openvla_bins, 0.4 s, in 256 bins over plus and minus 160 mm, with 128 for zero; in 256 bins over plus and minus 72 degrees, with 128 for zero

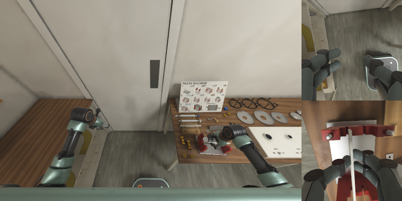R 424 293 716, 0 57 82, 5 -82 57, 0, tips 0 -7 145, 12 7 146, -12 7 146. L -330 176 703, 0 46 89, 99 15 -7, 36, tips 0 27 146, 12 -26 147, -12 -26 147. Base. Head 0 49. Camera 844, 0 -65 -76

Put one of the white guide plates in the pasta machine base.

128 130 128 128 132 126 0 128 128 128 128 128 128 128 128 128 128 128 128 128 128 128 74 128 128 128 128 128 128 128 128 128 128 128 128 128 128
